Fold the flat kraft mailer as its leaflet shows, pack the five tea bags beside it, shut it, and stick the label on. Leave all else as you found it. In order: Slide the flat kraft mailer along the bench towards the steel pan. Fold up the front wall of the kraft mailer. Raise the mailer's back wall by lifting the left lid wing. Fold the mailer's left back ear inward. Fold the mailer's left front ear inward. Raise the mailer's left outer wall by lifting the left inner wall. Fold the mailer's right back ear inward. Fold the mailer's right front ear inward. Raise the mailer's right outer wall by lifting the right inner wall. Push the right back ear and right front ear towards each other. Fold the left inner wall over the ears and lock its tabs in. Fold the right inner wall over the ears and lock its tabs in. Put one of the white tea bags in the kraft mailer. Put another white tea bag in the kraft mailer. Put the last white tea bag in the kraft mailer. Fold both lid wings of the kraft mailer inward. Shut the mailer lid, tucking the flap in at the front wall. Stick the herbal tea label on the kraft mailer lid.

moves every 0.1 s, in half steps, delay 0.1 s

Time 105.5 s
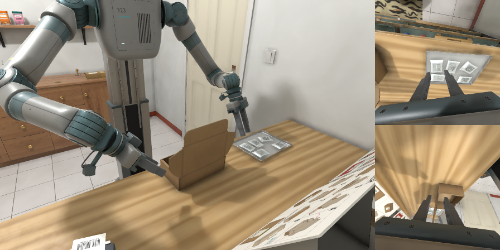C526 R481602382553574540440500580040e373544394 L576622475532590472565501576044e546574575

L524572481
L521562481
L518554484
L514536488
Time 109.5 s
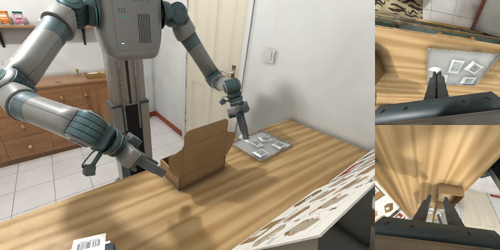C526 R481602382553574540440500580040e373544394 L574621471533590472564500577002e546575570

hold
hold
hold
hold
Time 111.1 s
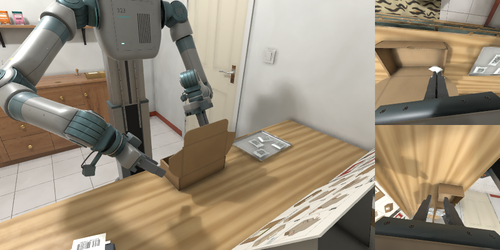C526 R480603382553574540440500580040e373544394 L521609435533589468569500572002e522587528

L387536393
L400564402497506500500
L430600420
L458622443e459510496
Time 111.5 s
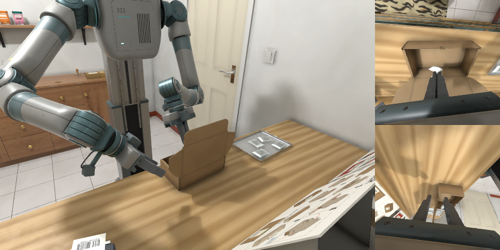C526 R480603381553574540440500580040e373544394 L504617419534588467571500571002e509587515

L481614468499502501500e475510512
L496588485499502501540e489508517
L500554494499502501540
L503528500499500501522
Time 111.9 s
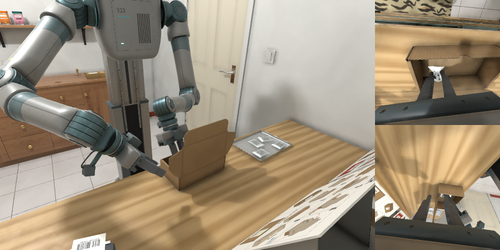C526 R480602382553574540440500580040e373544394 L501632414533588466571500570042e506588515

hold
hold
hold
hold
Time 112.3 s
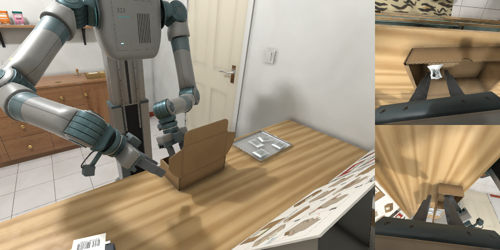C526 R480602382553574540440500580040e373544394 L501633415533588466571501570044e506588516

hold
hold
L504504499
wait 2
L504450507
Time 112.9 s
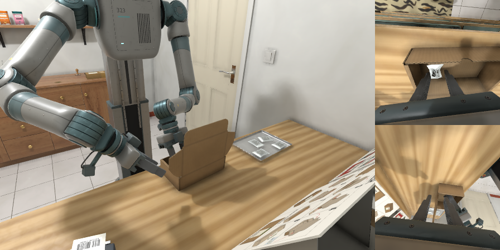C526 R480602382553574540440500580040e373544394 L501633415533588466571501570044e506588516

L509398520501498501500
L525366544e527496504
L548376569504496501500e544496521
L583412592e564500554
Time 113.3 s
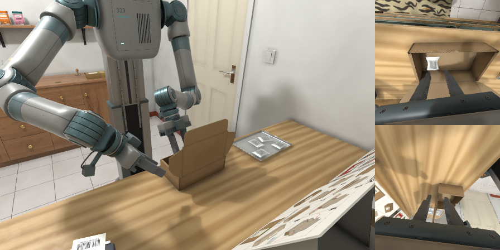C526 R480603382553574541440500580040e373544394 L504616420533588466570501571044e510587516

L610450605503496500500e578502587
L629478614501496501500e585502613
L636490618501496501500e587496626
L636494618501496501500e587488632
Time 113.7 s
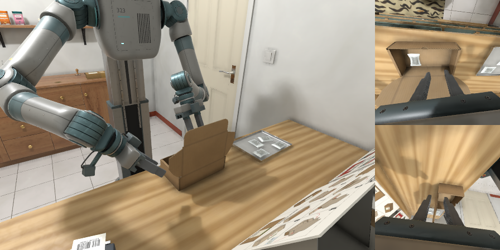C526 R481602382553574540440500580040e373544394 L522609437532589467569501572044e523587531

L637496617503496500500
L643496608503496500500
L648498594503496500500
L658502553503496500500
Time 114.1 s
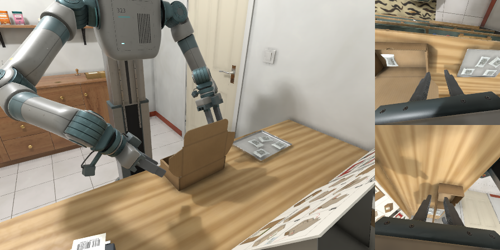C526 R480602382553574540440500580040e373544394 L544608455532589469568501574044e537583550

L666508513503494500500
L668526493
L665542499501494501500
L655562528501496501500e545462560
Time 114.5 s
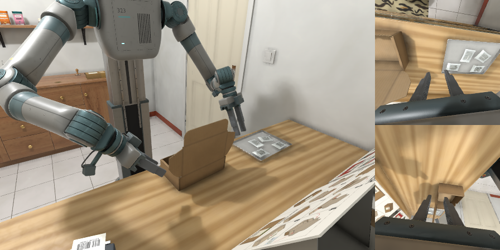C526 R481603382553574540440500580040e373544394 L570611457533590471566500575044e547576555

L637572555501496501500
L594558552
L551536533
L520516511
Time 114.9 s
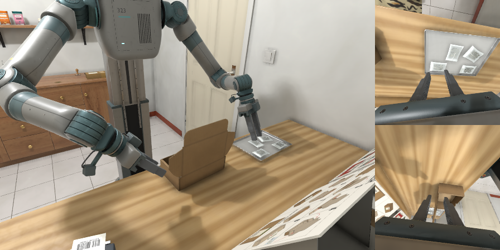C526 R481602382553575540440500580040e373544394 L588620464532590472565501576044e552572563

hold
hold
hold
hold
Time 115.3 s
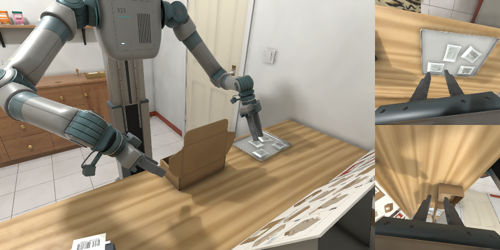C526 R481603382553574540440500580040e373544394 L588620464533590472564500576044e552572563

hold
L499504499
hold
hold
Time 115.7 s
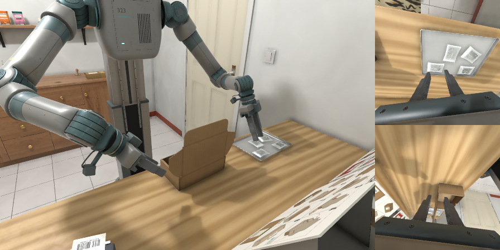C526 R481602382553574540440500580040e373544394 L588620465533590472564500576044e551572564

hold
hold
L510532490
L518560481
L524576476
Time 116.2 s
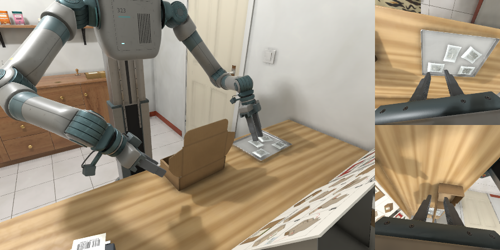C526 R481602382553574540440500580040e373544394 L589622464533590472564500576044e551573563

L525572477
L522562480
L518552484
L511536489
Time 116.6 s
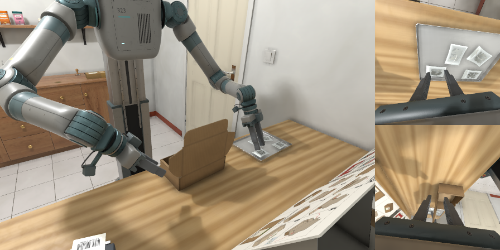C526 R481602382553574540440500580040e373544394 L592633461532590472564500576044e549575559

L507522493
hold
hold
hold
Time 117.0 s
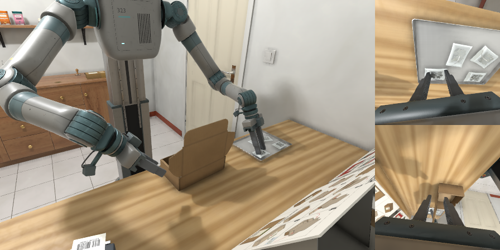C526 R481602382553574540440500580040e373544394 L593636460533590472564500576044e548575558

L501504499500500500496
hold
L501504499500500500496
hold
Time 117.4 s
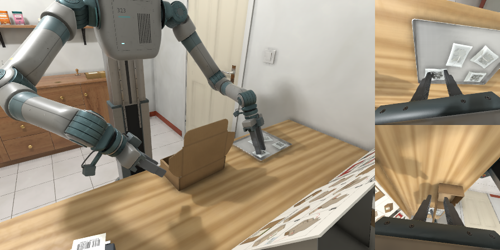C526 R481602382553574540440500580040e373544394 L593636460533590472565500576037e548575558

L503504497500500500496
hold
L503504497500500500496
hold
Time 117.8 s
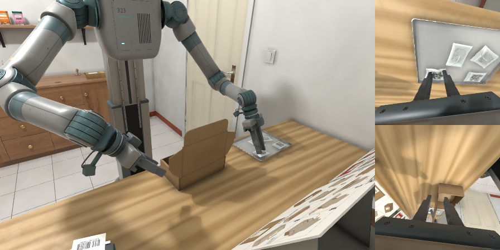C526 R481602382553574540440500580040e373544394 L593636460533590472565500576029e548575558

L501504499500500500496
hold
L501504499500500500496
hold
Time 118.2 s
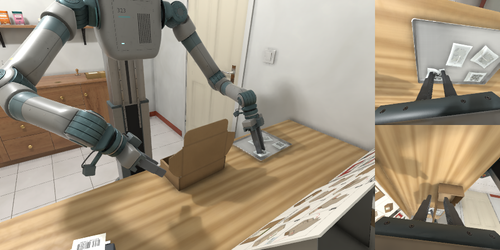C526 R481602382553574540440500580040e373544394 L593636460533590472565501576021e548575558

L501506499500500500496
hold
L501506499501500501496
hold
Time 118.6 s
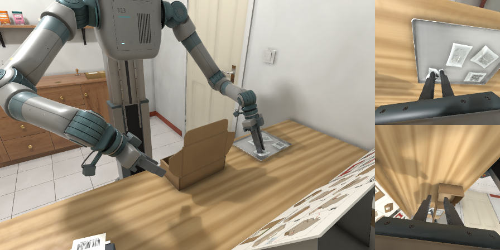C526 R481602382553574540440500580040e373544394 L593636460533590472565501576014e548575558

L503504497500500500496
L501504499500500500500
L501504499500500500497
hold
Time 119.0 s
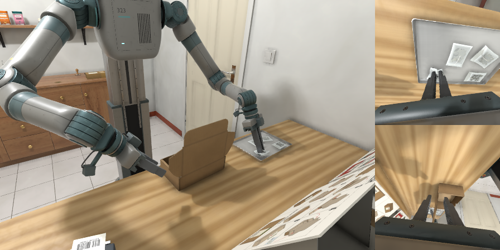C526 R481602382553574540440500580040e373544394 L593636460533590472565501576004e548575558

L501506499500500500497
hold
L501504499
L501490499
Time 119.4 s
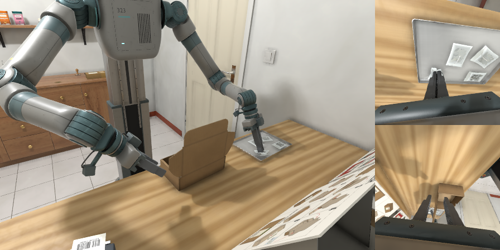C526 R481602382553574540440500580040e373544394 L593636460533590471565501576002e548575558

L499470499
L484444496501500501505
L466424492
L449414489
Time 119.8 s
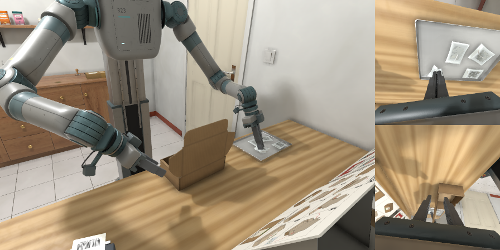C526 R481602382553574540440500580040e373544394 L592630460533590472565501576002e549575559

L443414489
L457438492
L476466496
hold
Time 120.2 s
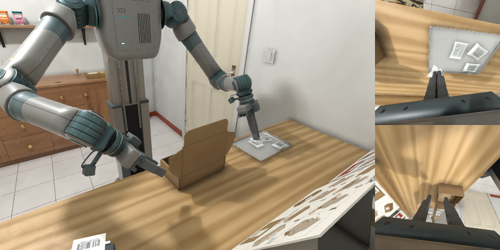C526 R480602382553574540440500580040e373544394 L583616459532590472564501576002e550574557

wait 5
L501504496
hold
hold
hold
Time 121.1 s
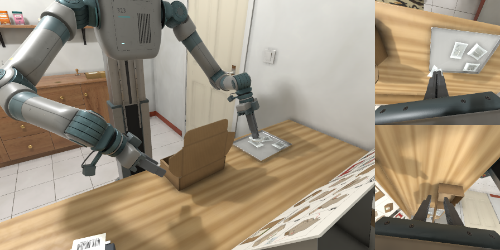C526 R481602382553574540440500580040e373544394 L583616459532590472565501576002e550574557

L467476474499502499500
L432450459499504499500
L392442468497506497500
L371454495e470522499
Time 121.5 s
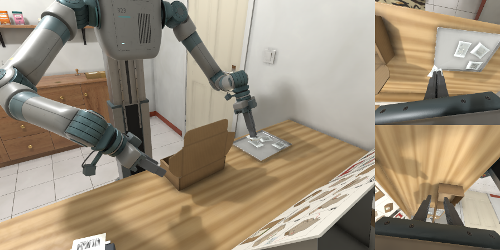C526 R481602382553575540440500580040e373544394 L575610454533590471566501575002e549575553

L355476515499506499500
L350494516499506499500
L356508485499508499500
L365518447499506499500
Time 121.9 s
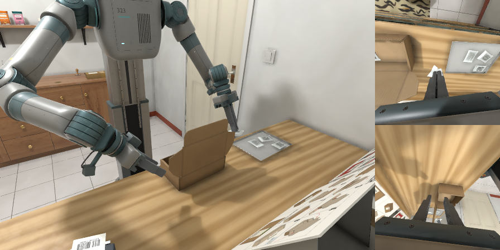C526 R480602382553574540440500580040e373544394 L551607456533589469568500573002e541580553

L374522411499506499500
L383528394499506499500
L394548394499506499500e428524419
L412574404
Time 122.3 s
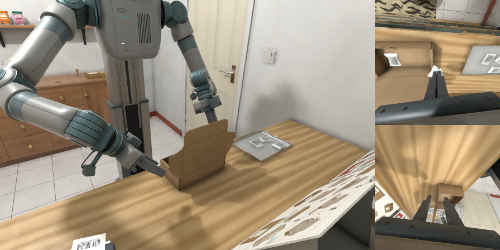C526 R480603381553574540440500580040e373544394 L532611442533588467570500571002e529586537

L438604426497504500500
L464622445
L484612468
L496586485497502500540
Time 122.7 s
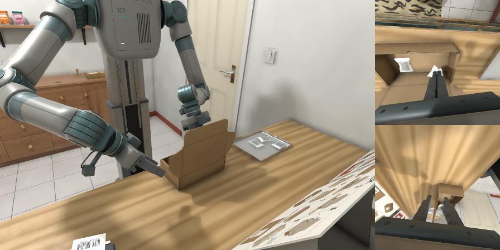C526 R480602382553574540440500580040e373544394 L523627431533588466571500570002e520588533

L500552494500502500540
L501526499500500500540
hold
hold
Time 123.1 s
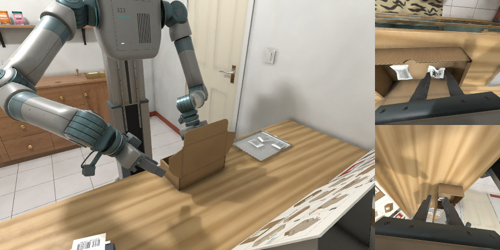C526 R480602382553574540440500580040e373544394 L523633431533588466571500570045e519589534

hold
hold
hold
L504504501
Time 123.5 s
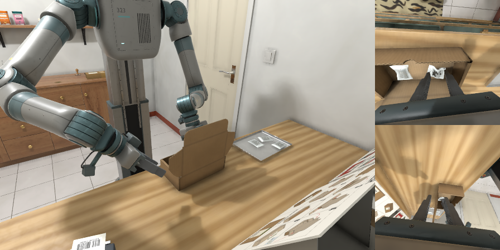C526 R480602382553574540440500580040e373544394 L523633431533588466571500570045e519589534

hold
hold
hold
L504454507500498500500e513496504
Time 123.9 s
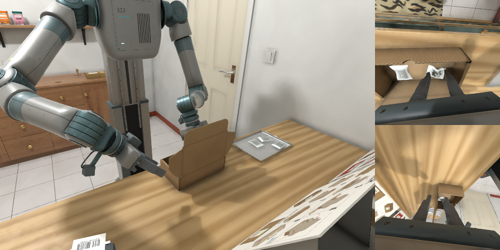C526 R480602382553574540440500580040e373544394 L523633431533588466571500570045e519589534

L507406515501494501500e520492494
L519372535500492503500
L536374557503490503500
L563408584503490503500
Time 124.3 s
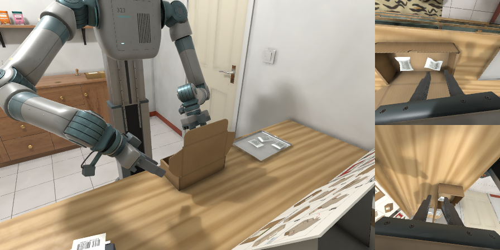C526 R480603382553574541440500580040e373544394 L525616435534588467569501573045e523587533

L590444599503490503500
L610474610501490501500e565482608
L620488614501490501500
L626492609503490500500
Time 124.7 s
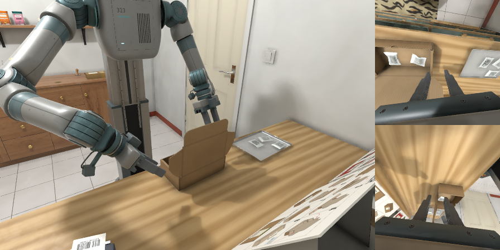C526 R480602382553574540440500580040e373544394 L540609452534589469565501576045e533585546

L630498601504490501500
L637504591504490501500
L641512581501490501500
L641528579501490501500e548450608
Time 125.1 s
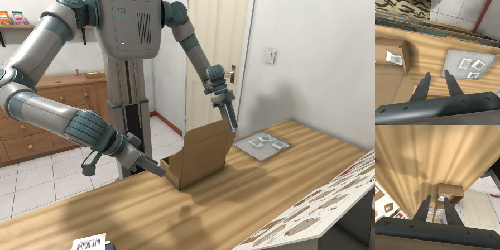C526 R480602382553574540440500580040e373544394 L562609467535590473561501580045e542579563

L638544579501490501500
L631560580501490501500
L618568579501490501500
L583554558
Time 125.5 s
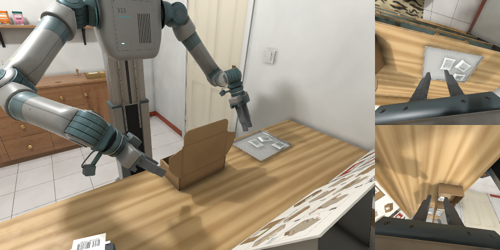C526 R481602382553574540440500580040e373544394 L583617480535590475556501583045e548572577

L547532532
hold
hold
hold
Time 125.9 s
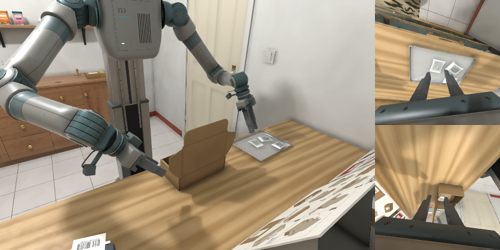C526 R481602382553574540440500580040e373544394 L588620484535590476555501584045e548570581

hold
hold
hold
L497504497
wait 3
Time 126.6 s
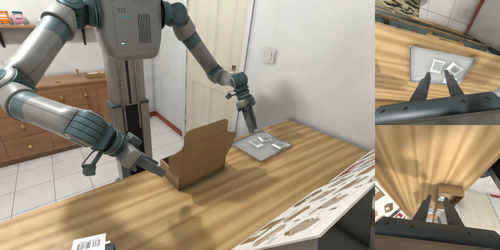C526 R481602382553574540440500580040e373544394 L588620484535590476555501584045e548571581

hold
L513532490
L524558484
L529574481
L529572481
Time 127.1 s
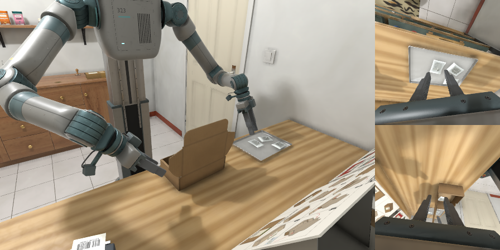C526 R481602382553574540440500580040e373544394 L590625483535591476555501584045e547572578

L525564483
L521554484
L515536490
hold
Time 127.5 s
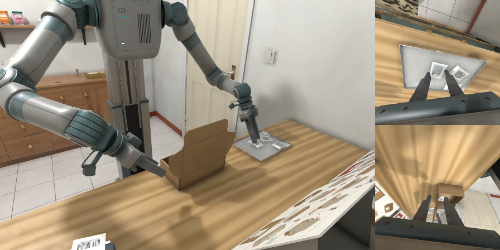C526 R481602382553575540440500580040e373544394 L594635481535591476555501584045e546574575

hold
hold
L500504497500500500496
hold
